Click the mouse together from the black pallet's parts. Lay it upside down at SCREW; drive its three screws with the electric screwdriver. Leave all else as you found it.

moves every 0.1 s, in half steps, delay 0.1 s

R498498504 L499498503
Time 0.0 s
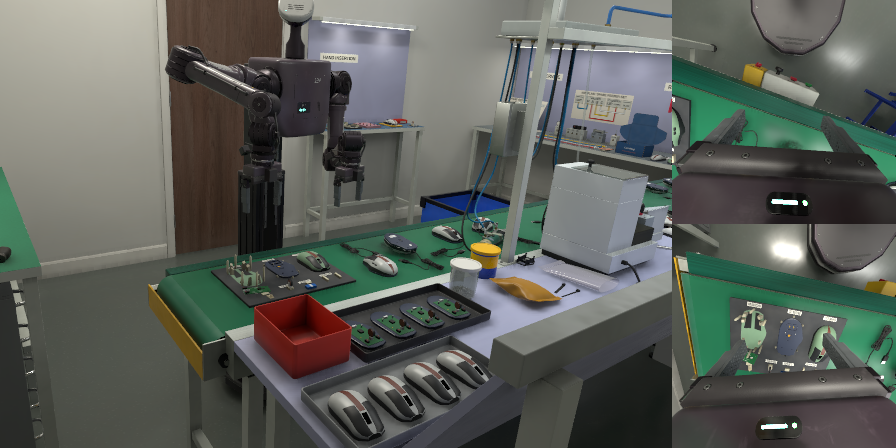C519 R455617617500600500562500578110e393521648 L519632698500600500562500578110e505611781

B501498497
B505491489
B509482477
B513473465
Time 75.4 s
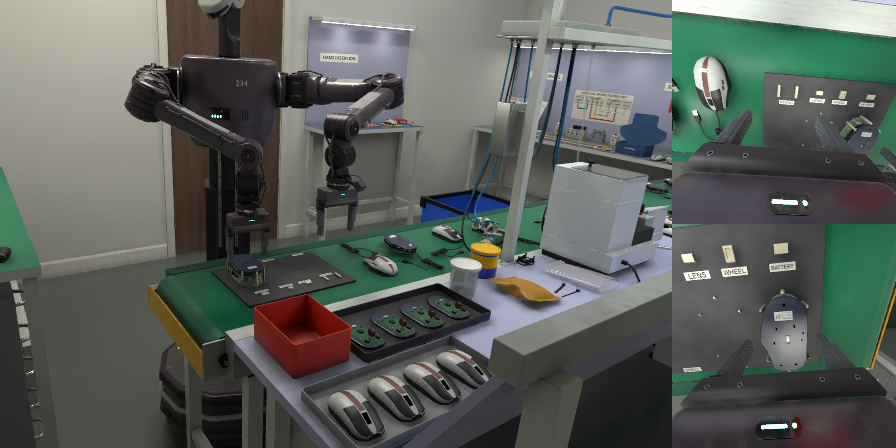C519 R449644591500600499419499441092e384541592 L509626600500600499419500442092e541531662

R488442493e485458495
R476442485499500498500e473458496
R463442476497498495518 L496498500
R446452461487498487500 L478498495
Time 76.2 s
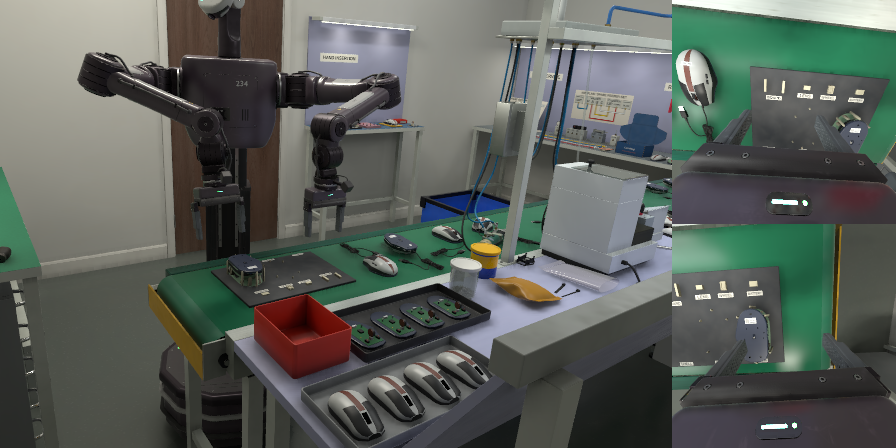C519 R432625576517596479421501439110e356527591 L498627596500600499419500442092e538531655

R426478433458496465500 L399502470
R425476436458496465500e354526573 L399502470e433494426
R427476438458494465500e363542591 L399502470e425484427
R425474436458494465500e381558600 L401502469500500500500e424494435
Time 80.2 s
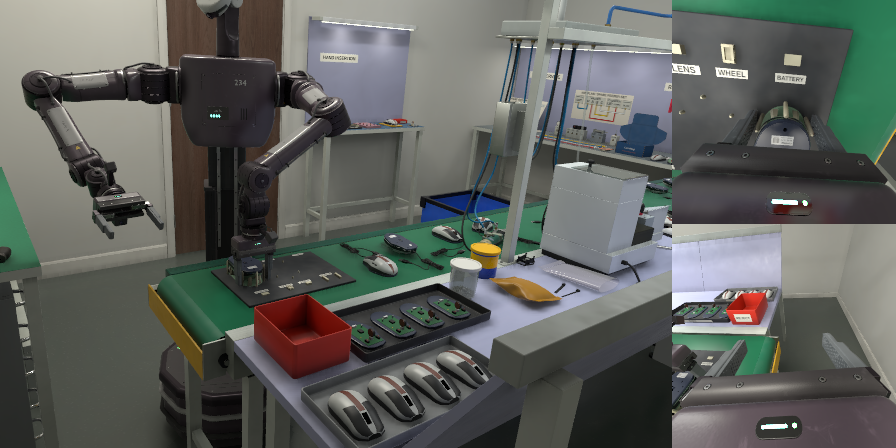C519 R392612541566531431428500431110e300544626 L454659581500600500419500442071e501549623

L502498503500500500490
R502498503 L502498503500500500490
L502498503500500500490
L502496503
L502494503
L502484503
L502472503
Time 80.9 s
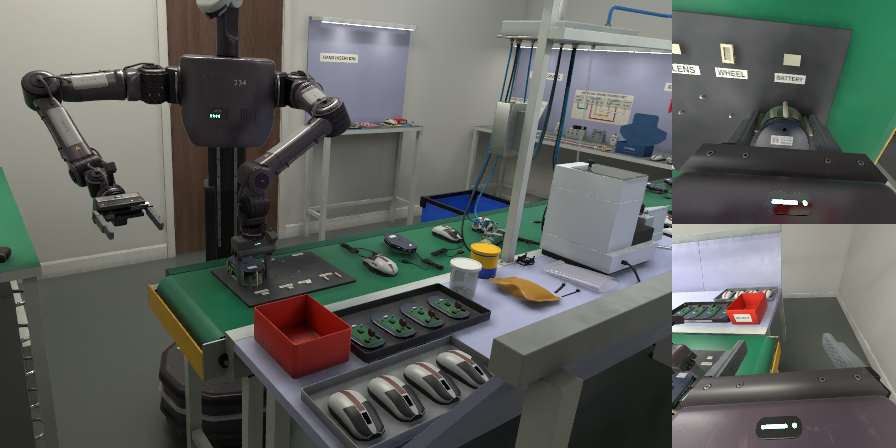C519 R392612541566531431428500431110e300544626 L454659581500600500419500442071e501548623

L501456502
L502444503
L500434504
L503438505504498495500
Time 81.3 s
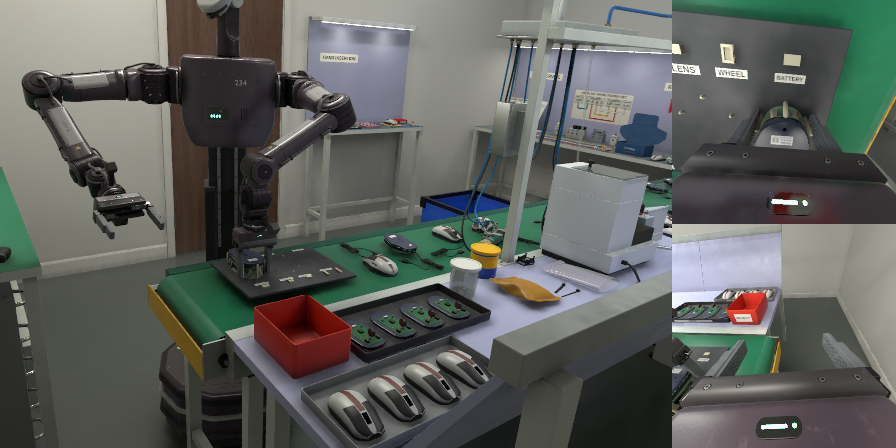C519 R393612541566531431428500431110e299544626 L454652581498600498419497441071e505545624

L510452515504488495500
Re503500493 L516468528505476497500e510486505
Re503500493 L523480540505464497500e519494511
L529488548504456495500e528498518
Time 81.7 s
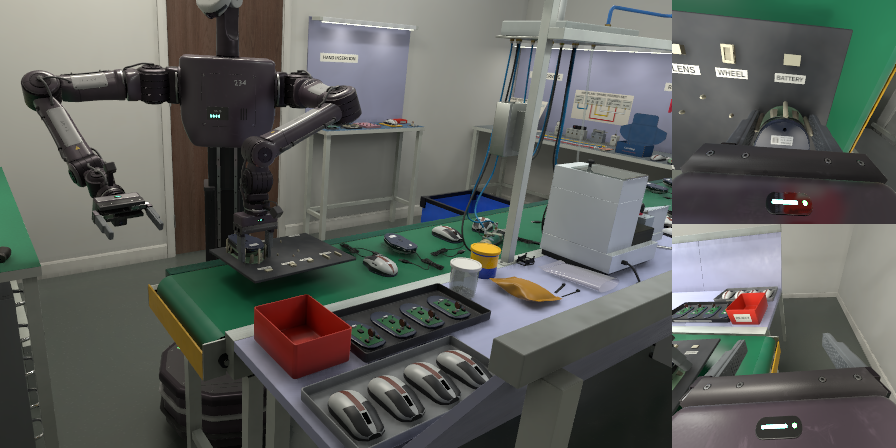C519 R392612541566531431428500431110e299543626 L455642584498600498426497433071e510540626

L530494554505452497500
L530494554505452497500
L530494554508452497500
L528494554508452497500
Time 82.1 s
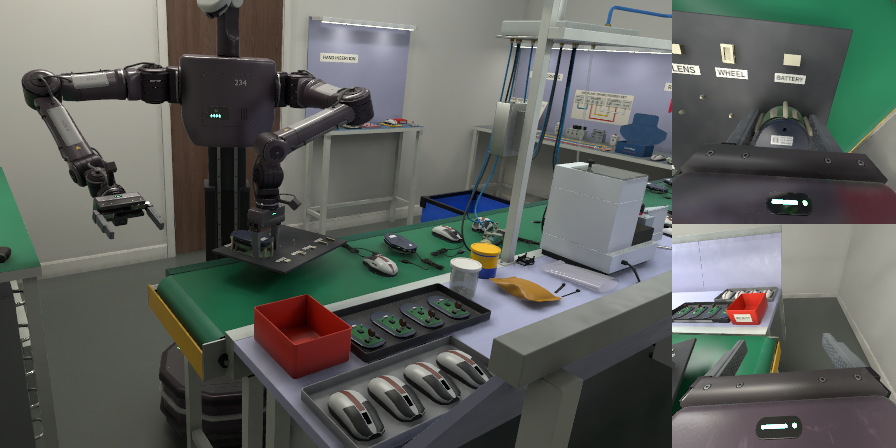C519 R392612541566531431428500431110e300543626 L462642594499600496455496411071e519541633

L529494553506452498500
L528494554507452500500
L529494555507452500500
L528492554507452500500e525498527
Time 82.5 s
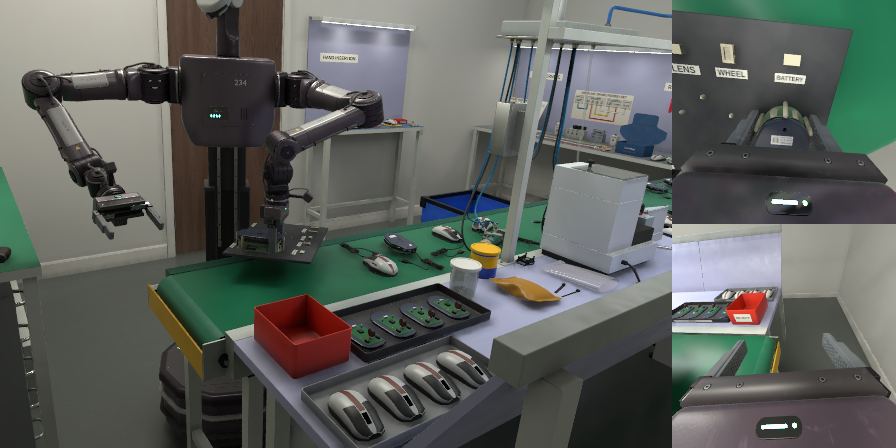C519 R392612541566531431428500431110e300543626 L468642605500600496493496400071e527544640

L528494554508452502500
L528494554508452502500
L528494554508452502500
L525494550507454503500
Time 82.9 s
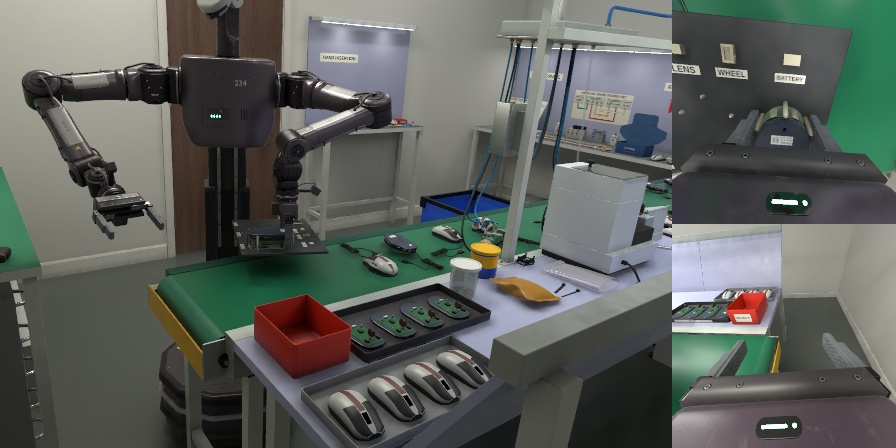C519 R392612541566531431428500431110e300543626 L474641615501600497532497405071e534545648

L521494539507464503500
L512494530507476503500
L506494517505488504500
hold
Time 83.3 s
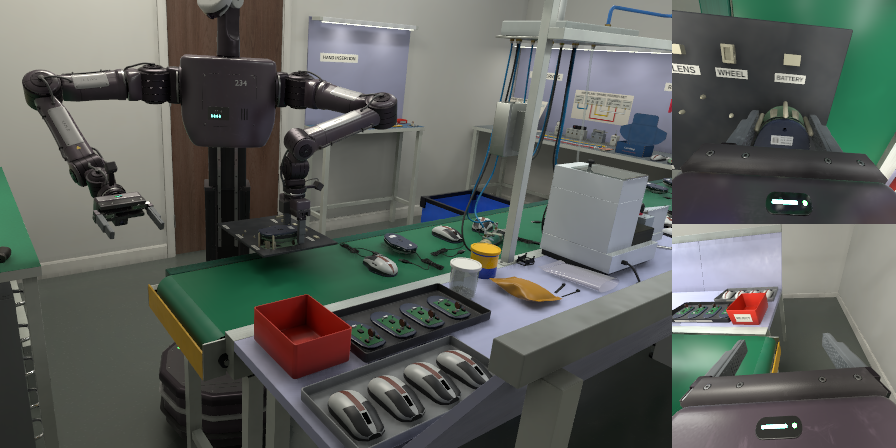C519 R393612541566531431428500431110e300543626 L478642624502600498558497418071e538546655

L498492504507502507500
hold
L499492503506500506500
hold
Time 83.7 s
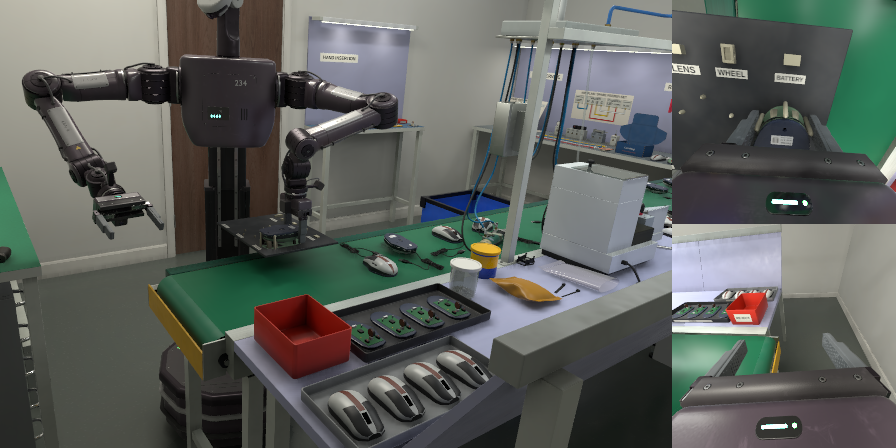C519 R392612541566531431428500431110e300543626 L479641624501600499558499419071e539546656

L498494504506500506500
hold
hold
hold
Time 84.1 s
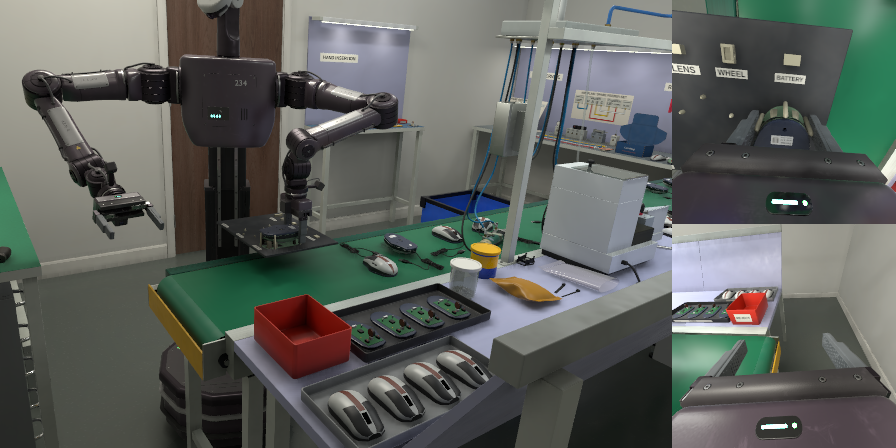C519 R392612541566531431428500431110e300543626 L479642624501600500559499419071e539546656

hold
L497494507
hold
L497494507506500506500
hold
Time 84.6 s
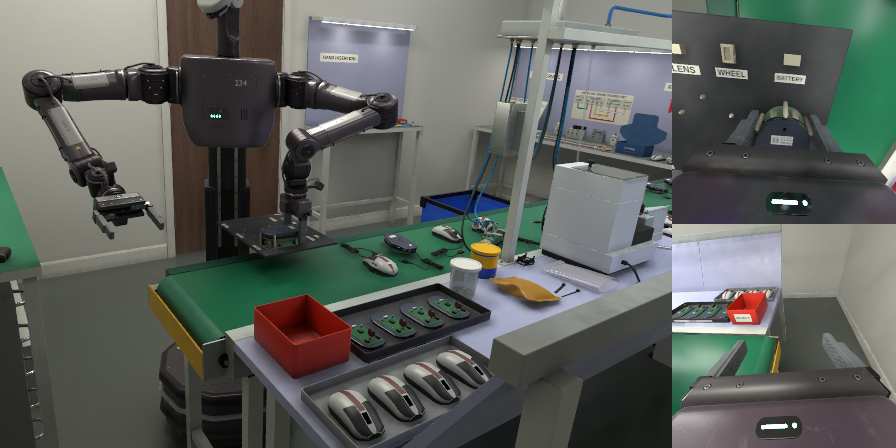C519 R392612541566531431428500431110e300543626 L478642624501600500559499419071e539546656

hold
hold
B499504502
B497511506
B494520510
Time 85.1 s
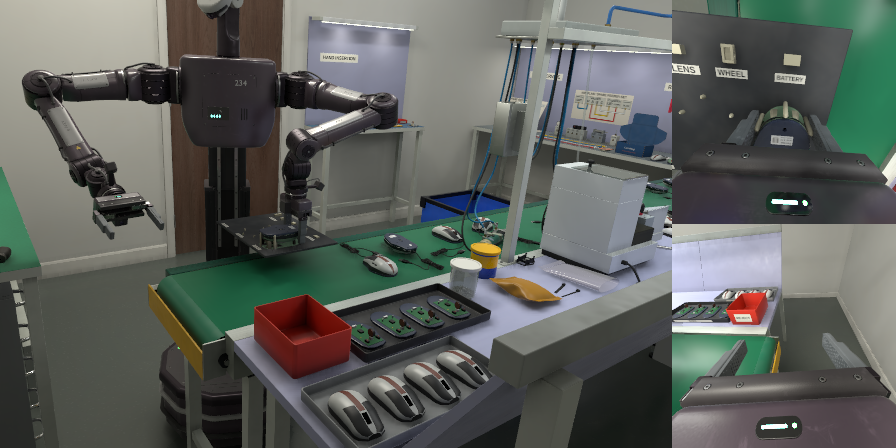C519 R393612541566531431428500431110e300543626 L479642625500600500559500419071e539546657

B491529514
B488537518
B486543522
B484549525
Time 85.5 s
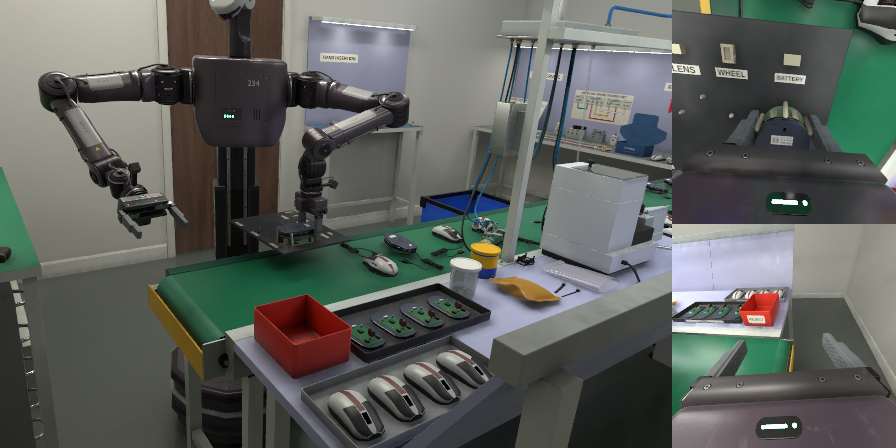C519 R410612547569531434431500428110e314543628 L492642634500600500562500422071e552546669

B483555528
B481559530
B480562532
L500494504 B479564533
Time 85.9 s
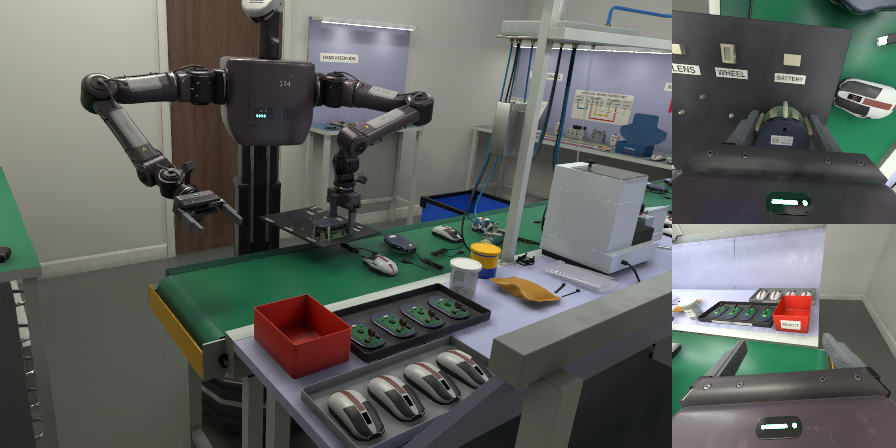C519 R443612560574531440437500422110e340543633 L518642654500600500568500427071e574546694

B479565533
B479565533
B479564533
B480561532
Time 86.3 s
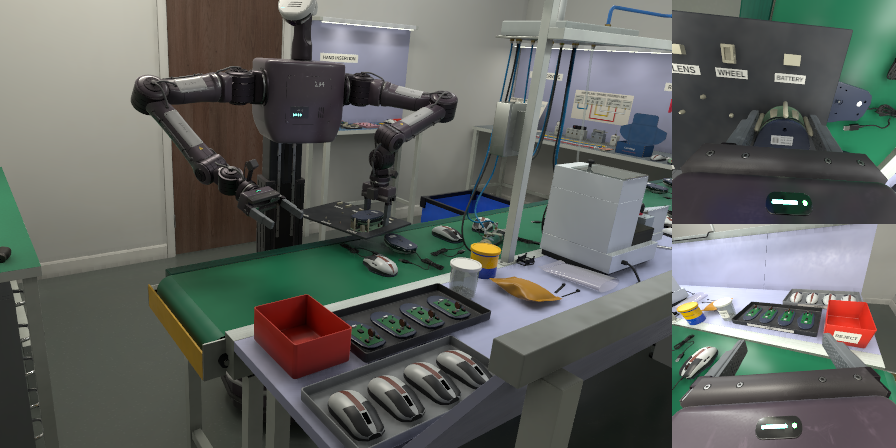C519 R482612581580531448445500416110e372543642 L547642681500600500575500434071e598546726

B481558530
B483554527
B485548524
B487542521
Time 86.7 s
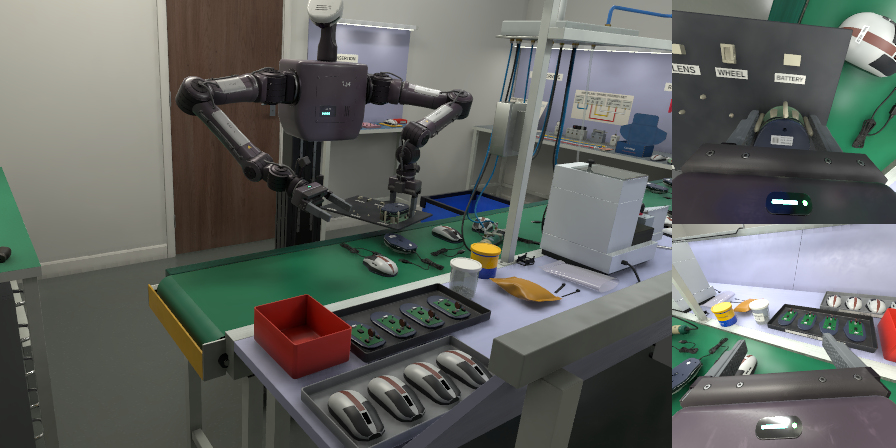C519 R519612605584531456454499411110e406543655 L573642711500600500582500442071e621546764

B489535518
B492527514
B494518510
B497510505
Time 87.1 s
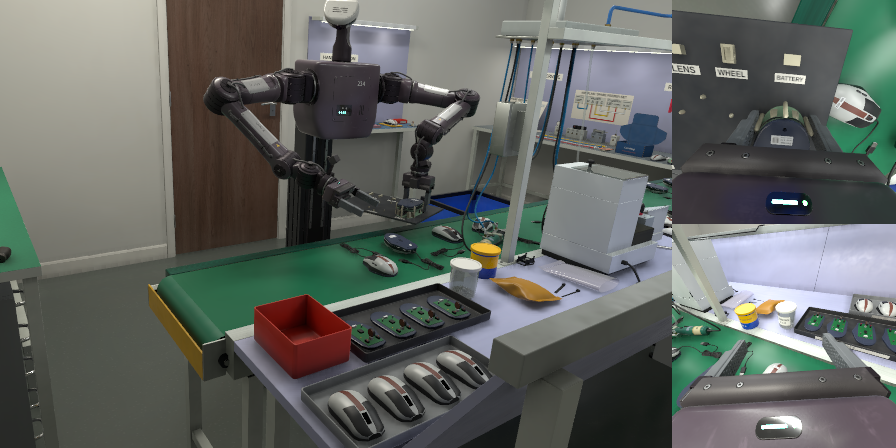C519 R535612617586531460458499409110e417543661 L584642726500600500584500446071e628546778

hold
hold
hold
hold
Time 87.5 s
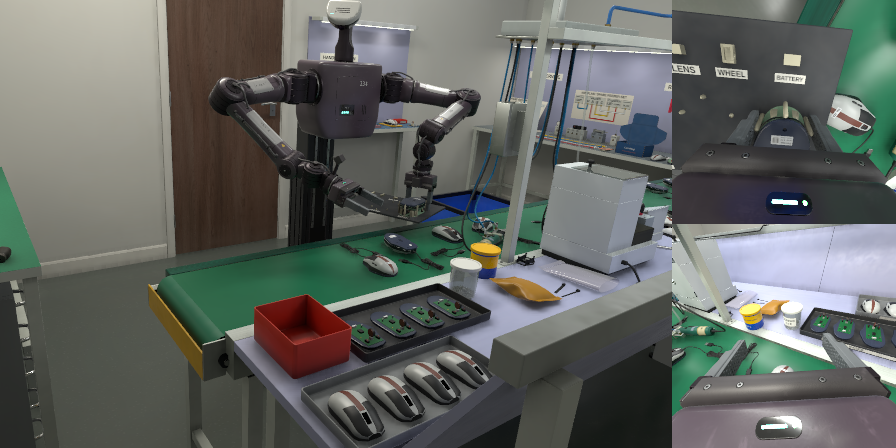C519 R537612619587531461459500409110e419543662 L585642728500600500585500447071e629546781

hold
hold
hold
hold
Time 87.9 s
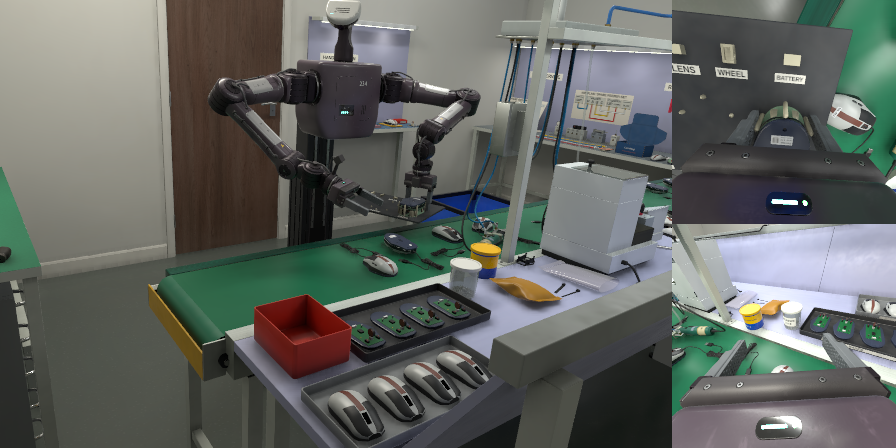C519 R537612619587531461459500409110e419543662 L585642728500600500585500447071e629546781

hold
L498492501 B501503501
L499492503 B502514505
B504528509
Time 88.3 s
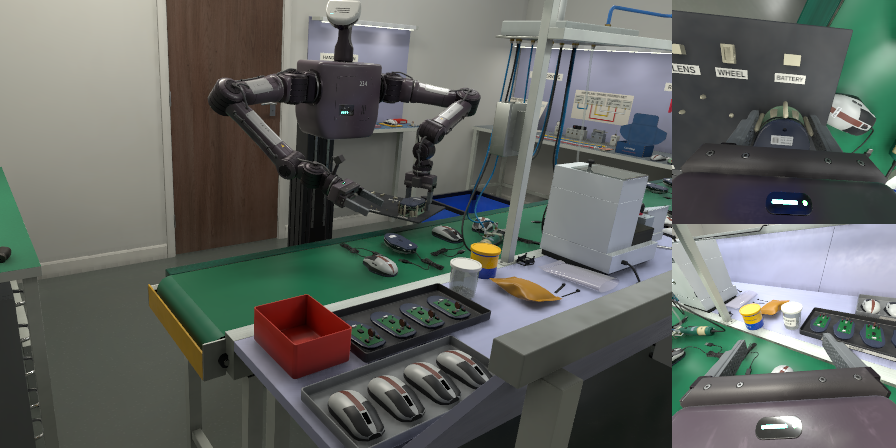C519 R537612619587531461459500409110e420543662 L586642728500600500585500447071e630546781

B505535510
B505529509
B503515505
hold
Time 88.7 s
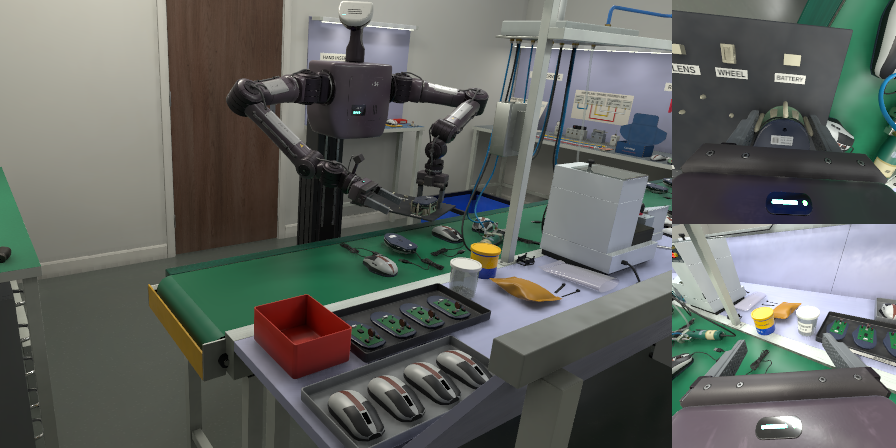C519 R555612627588531464462499408110e434543666 L600642738499600500586500449071e641546792

hold
hold
hold
hold
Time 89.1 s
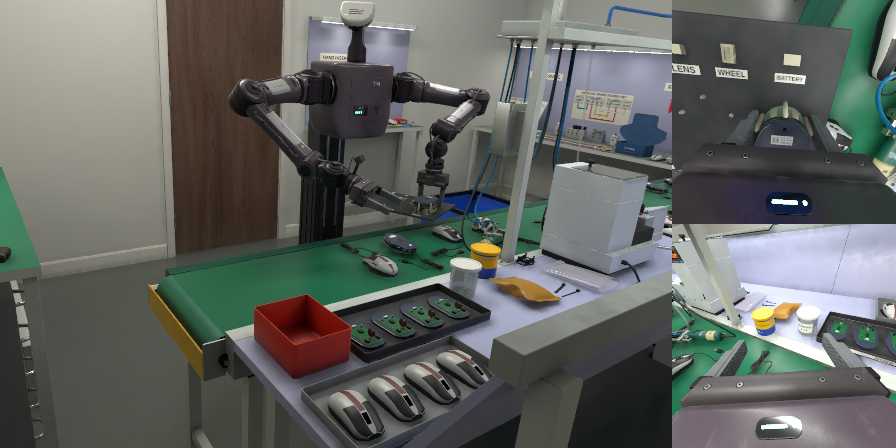C519 R552612625588530463462500408110e434543667 L598641736500600500586500449071e641546790

hold
hold
hold
hold
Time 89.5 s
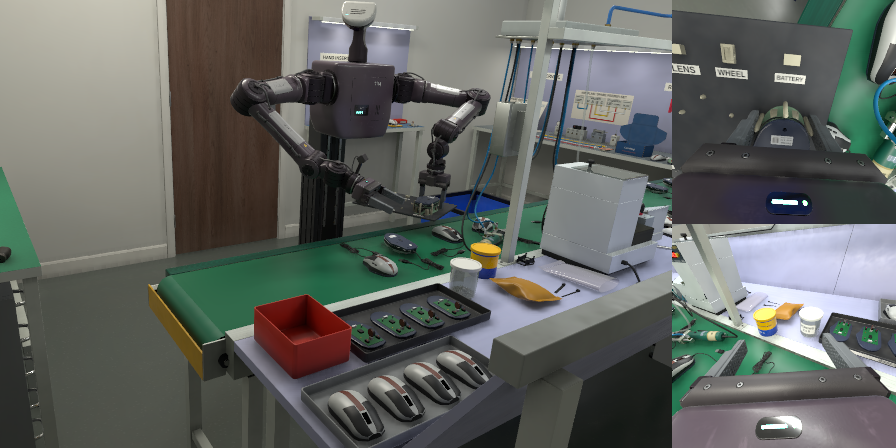C519 R555612627588531464462499407110e435543666 L600642738500600500586500450071e641546791

R500502519500498500494 L509492511502504506500
R508508542501496502500e501514502 L525494524502512506500
R515514571500494504500e506516498 L542498542503520505500
R518518593500492504500 L554498553503524505500
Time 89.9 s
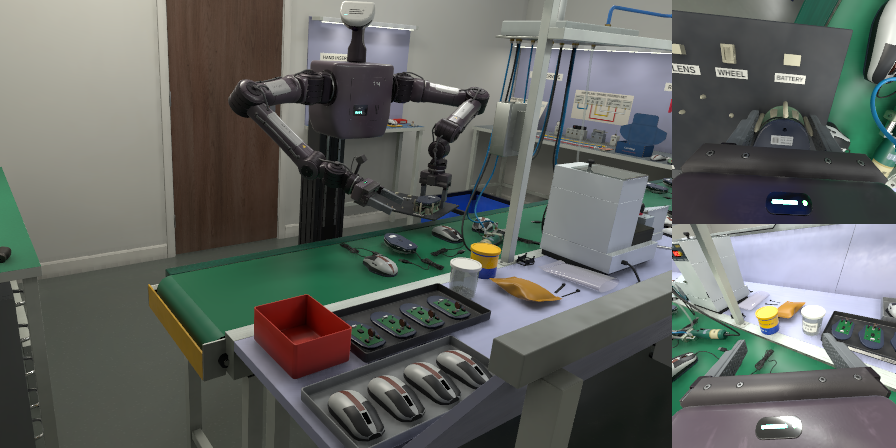C519 R554613630588531465463500407110e434544667 L602642739500600500584500446071e641545795

R521520603500492504500 L560498556502524506500
R520524604500492504494e516524492 L560498556502524506500
R518524602500490504500 L561500558503526505500
R517524601500490504494 L556502554505524504500
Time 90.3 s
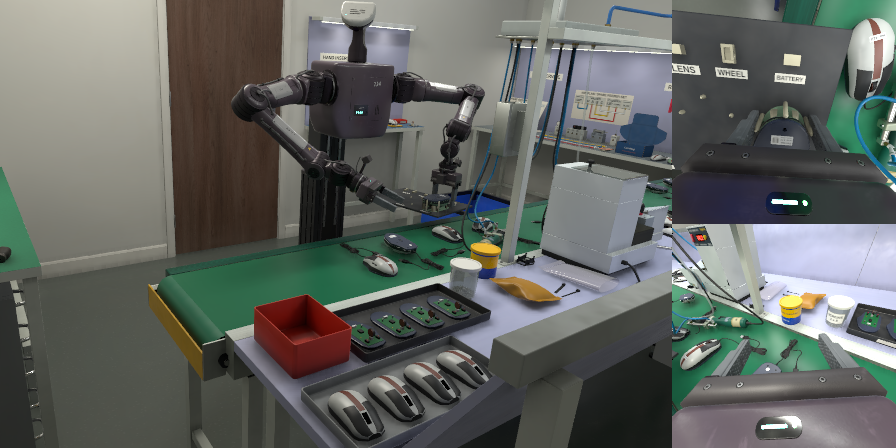C519 R559618652589535470469499405098e437548666 L615643751500600499571500430071e640543813

R517524601502492503500 L544512543505518504500
R517524601502492503494 L527522528505512504500
R517524601500490504500 L511534517
R517524601502490506494e543550496 L500540507
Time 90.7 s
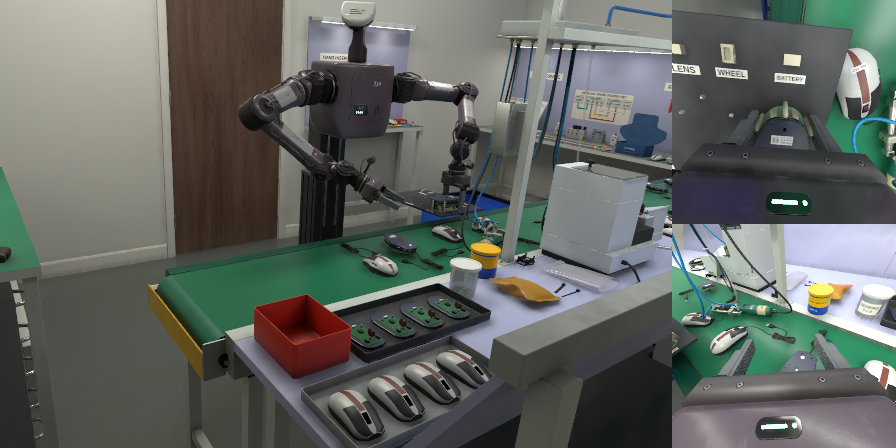C519 R563623674589538477475499403086e444555663 L626647759500600499559499419071e636542824

R517524601502492506500e542558502 L496538500506500506500
R517522601502492503494e548560505 L496528500
R516522602502490503500e555558507 L494514502
R516524602500490504493e558560512 L495506503
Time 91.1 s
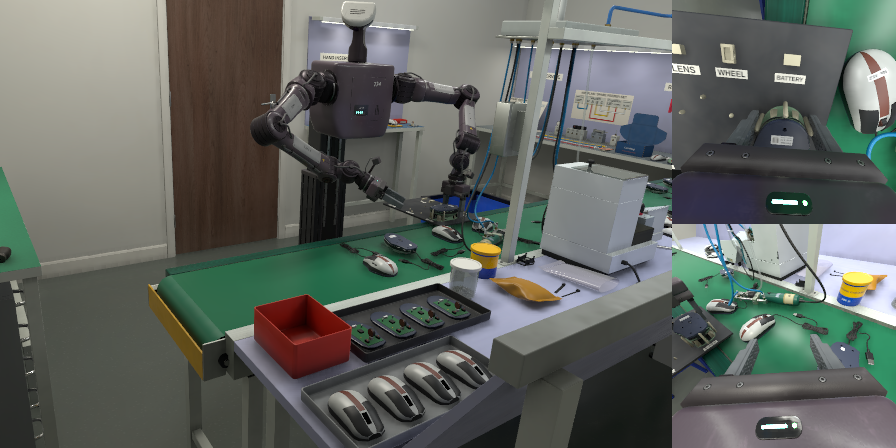C519 R568629696589542483482499402074e453567663 L626657760500600499559499419071e637545821

R516524602500492504500e560562519 L495502503
R516524602500492504500 L497498502
R516524599500492504500
R516522599500490504500
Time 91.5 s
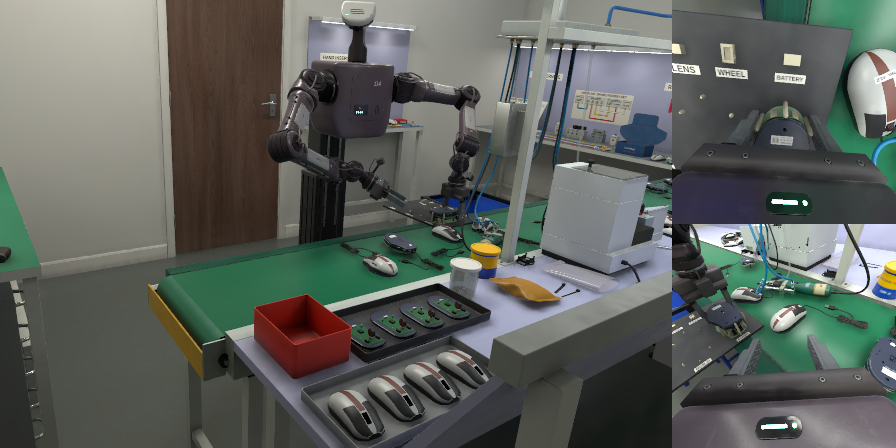C519 R572634718589545489488499401067e466581668 L626658760500600500559500419071e638546819

R516522602503490505500
R516524599503492505500
R521526584500492504500
R530526564499494503500e548530538
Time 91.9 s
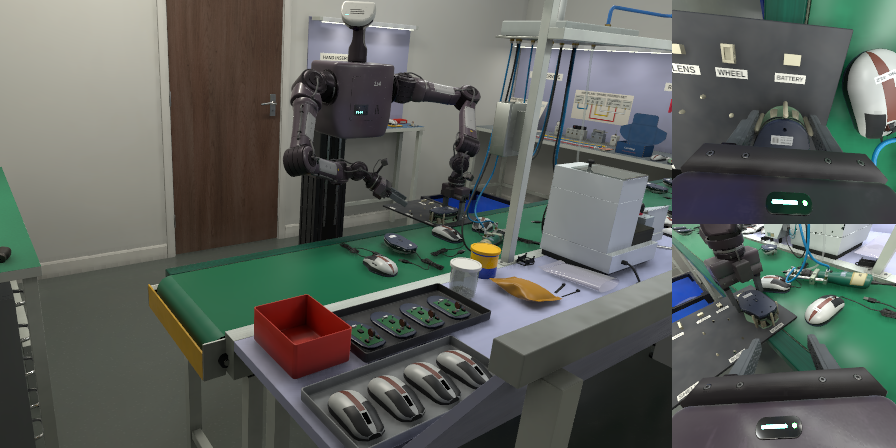C519 R576640740587549496495500400067e477594678 L626658760500600500559500419071e638546819

R540528536e552514521
R546528513e547502510
R550528501
R549528499
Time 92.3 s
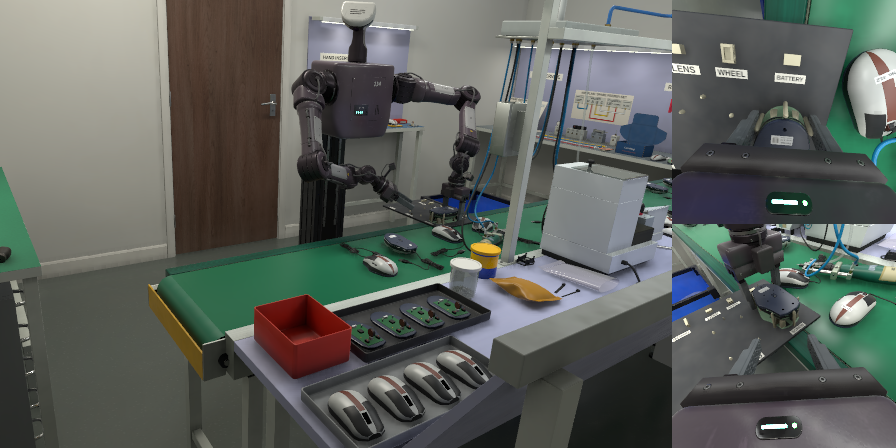C519 R585646749587550498497500400067e488598685 L626658760500600500559500419071e638546819

R538522499
R523514499
R510506501
hold
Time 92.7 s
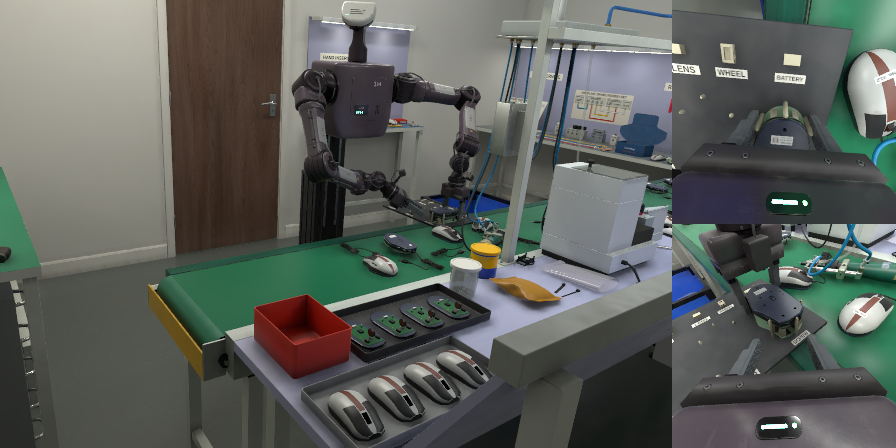C519 R594652749587550498497500400067e493599687 L626658760500600500559500419071e638546819

R497498499
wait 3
R497498499
R494498499
hold
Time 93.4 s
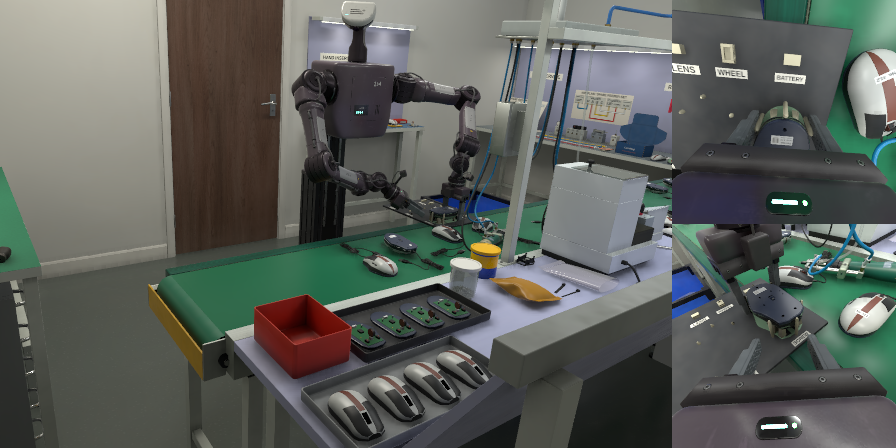C519 R595652749587550498498500400067e493599688 L626658760500600500559500419071e638546819

hold
hold
R504500500
R511504498500498500500
R516506499
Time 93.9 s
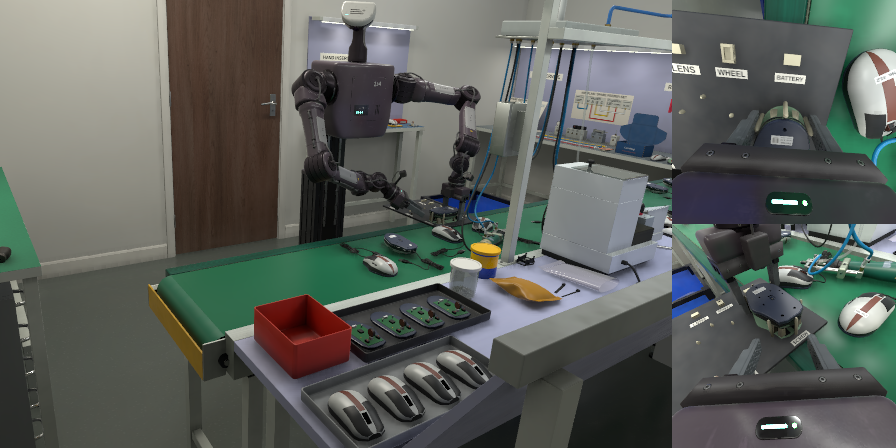C519 R595652749587550498498500400067e493599688 L626658760500600500559500419071e638546819

R519508500502498499500
R522510500
R523512499
R520512501
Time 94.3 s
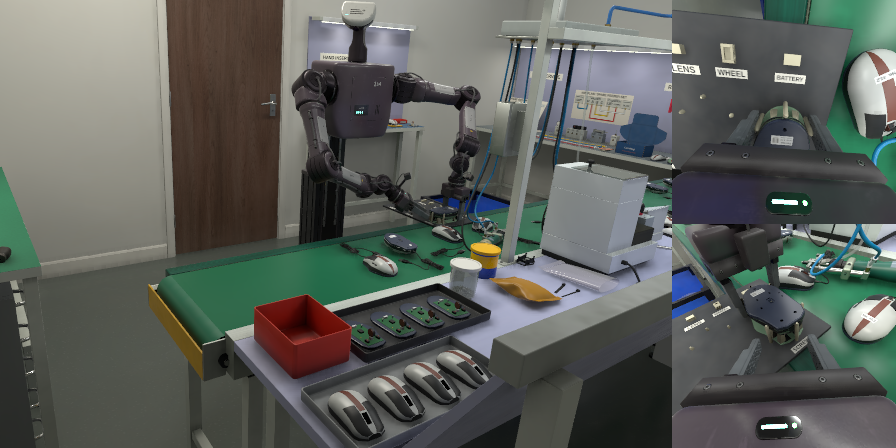C519 R600654748587550499499501400067e495599688 L626658760500600500559500419071e638546819

R517510501
R512506500
R506502498
hold
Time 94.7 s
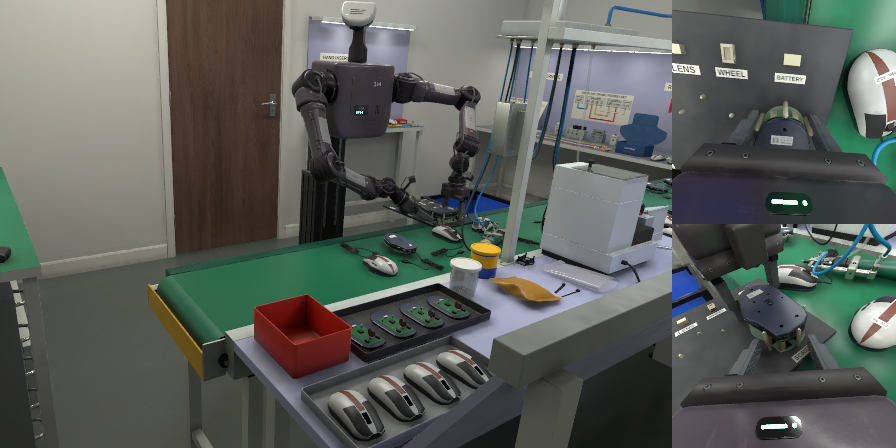C519 R604657748587550499499501400067e497600691 L626658760500600500559500419071e638546819

hold
R497498502500500500460
R497498502500500500460
R498498501500500500460
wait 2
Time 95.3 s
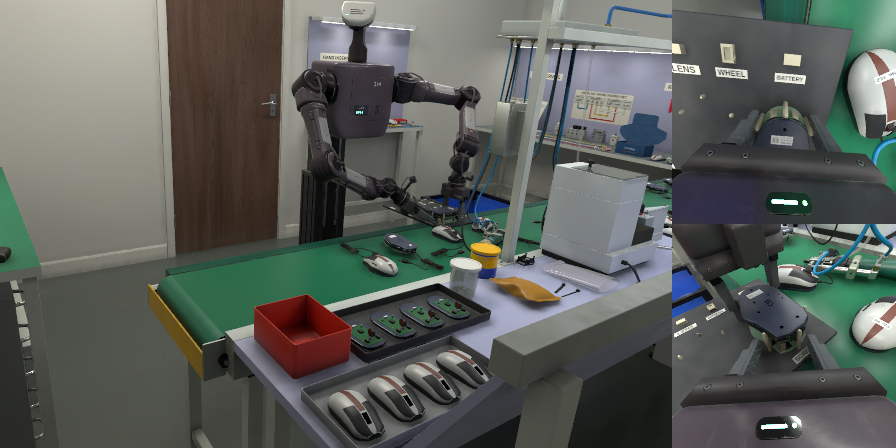C519 R604657748587550499499501400065e497600691 L626658760500600500559500419071e638546819

R497498499499500498460
R496498498499500498490
R496498498500500500490
R496498498500500500490
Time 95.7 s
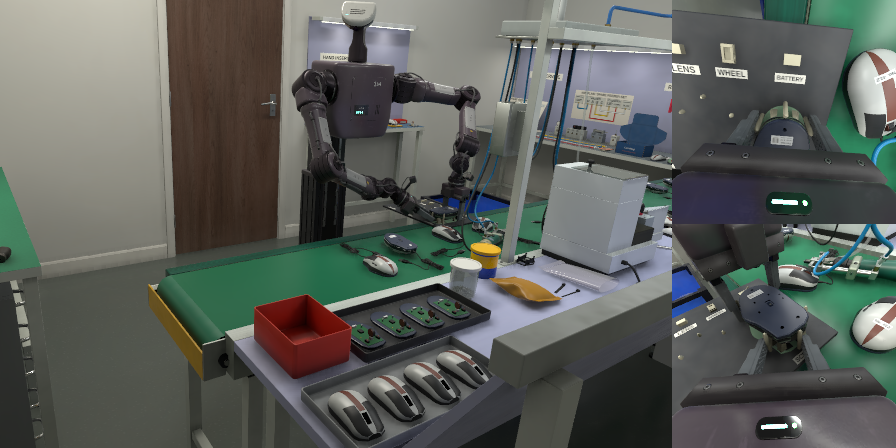C519 R604657748587550499499500400049e498600691 L626658760500600500559500419071e638546820

hold
hold
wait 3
L495504503501502497521
hold
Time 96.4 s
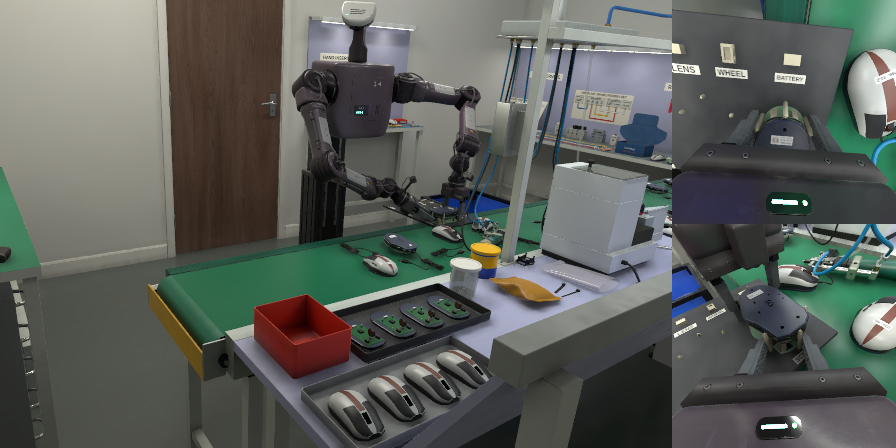C519 R604657748587550499499500400049e497600691 L626658760499600500559500419071e638546819

hold
R497500499
L499498498
hold
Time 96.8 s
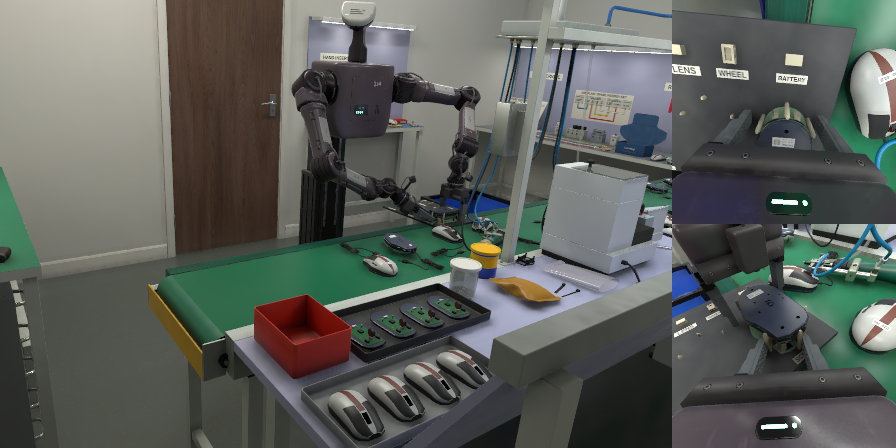C519 R604657748587549499499499400049e498600691 L626659760501600500559500419092e638546819

hold
hold
L497492499
L497482499
L498468501
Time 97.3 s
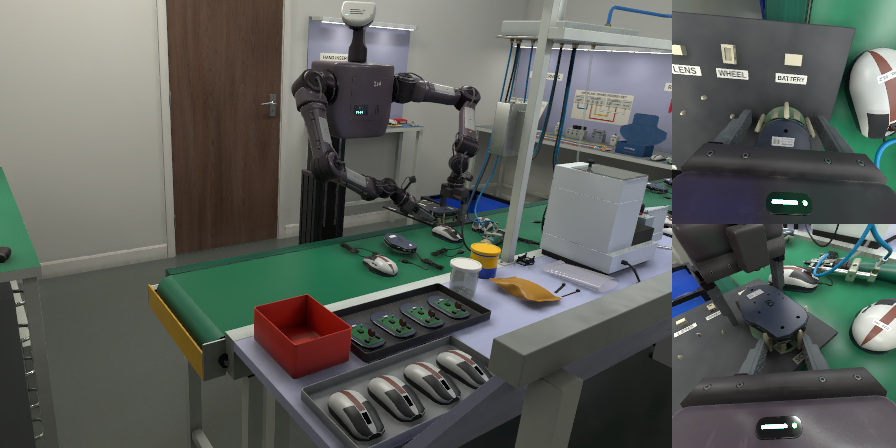C519 R604657748587549499499499400049e498600691 L626659760500600500558500419092e638546819

L498454501
L500446496498498501500
L505448492497494502500
L515458479493482504460
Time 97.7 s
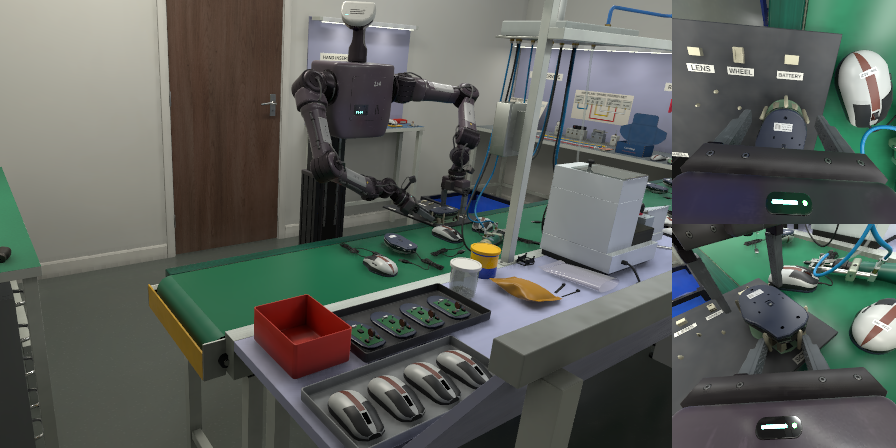C519 R604657748587549499499499400049e498600691 L626650760500600500559499419092e637543823

L527470461487468509460
L539480446482456512460
L545484440477452512460e501492502
L545486437477450512460
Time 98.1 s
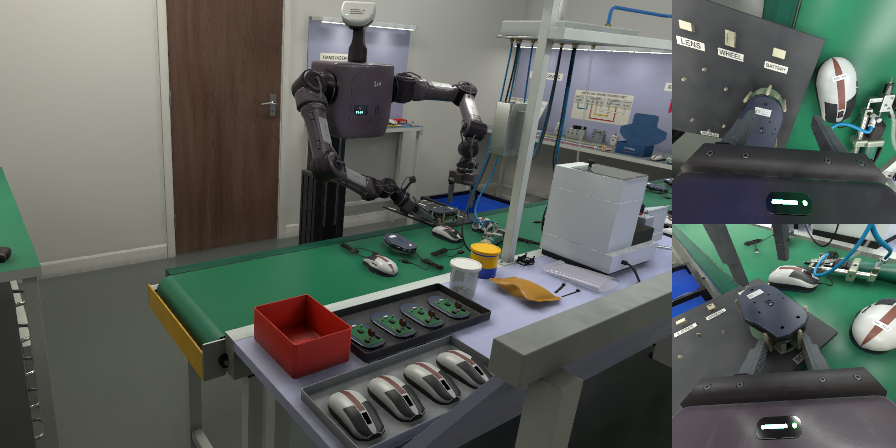C519 R604657748587549499499499400049e498600691 L632643752495599490575497434073e636542826

L545484437477450512471
L544486439477452512500
L543486437479458511500
L536490434483472511500
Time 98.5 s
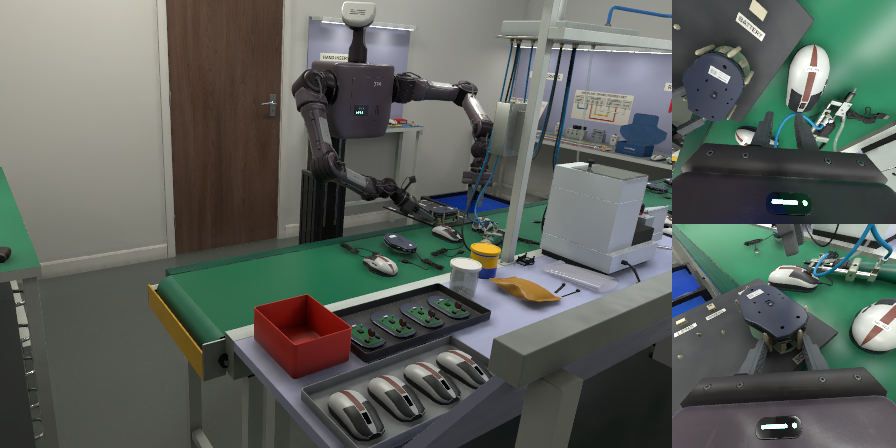C519 R604657748587549499499499400049e498600691 L643640738493595470595496468030e636541825

L527496428488490508500
L519500426493504504500
L512502426496510505500
L500502431499512506500e513506428
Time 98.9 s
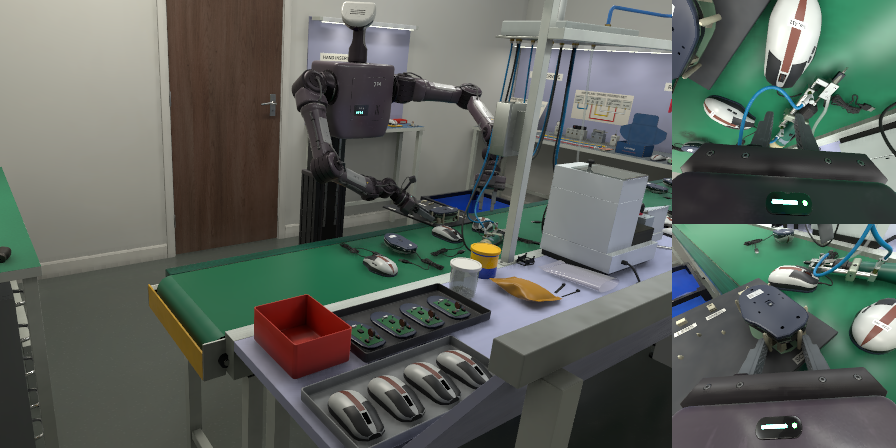C519 R604657748587549499499499400049e498600691 L650639723491592461598501478030e639543816

L489502435500512504500e511500424
L484504439504512502500e504504426
L479506442506514501500e503506420
L479506445511518498534
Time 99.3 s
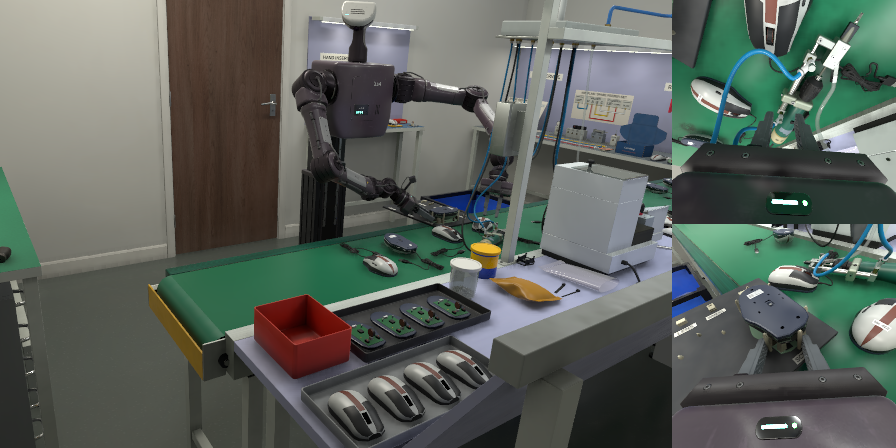C519 R604657748587549499499499400049e498600691 L649640708484591463595504469030e642544800

L483504451518522491500
L483504456524524485500
L486504459525526484500
L494504461524524482500
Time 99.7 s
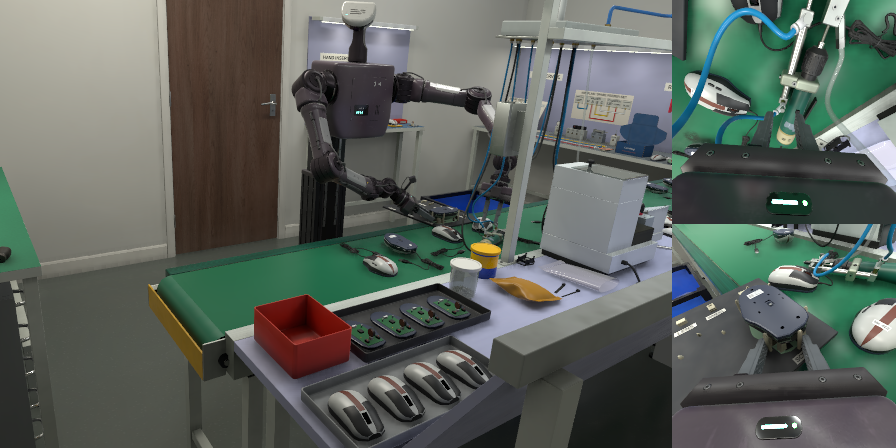C519 R604657748587549499499499400049e498600691 L645642697484596477589505455030e640543779

L505504463520520480500
L510502467514516481500
L509500477510512486500
L505498490506506491500
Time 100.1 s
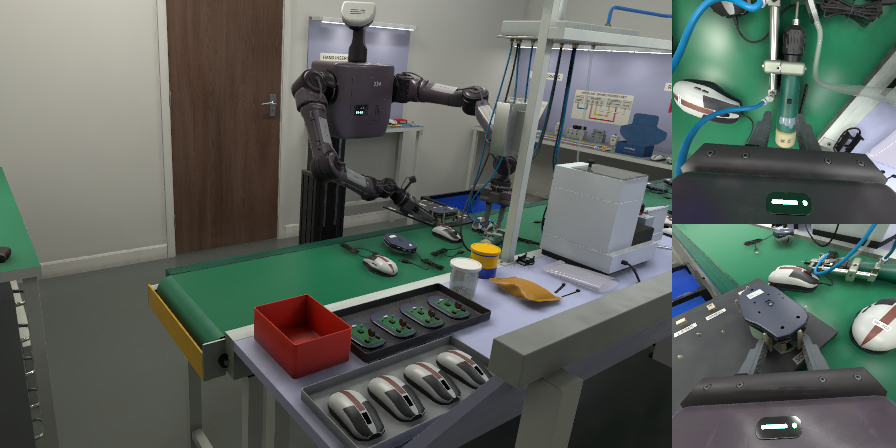C519 R604657748587549499499499400049e498600691 L646643689494600494581501442041e631542759

L500498496
hold
hold
hold
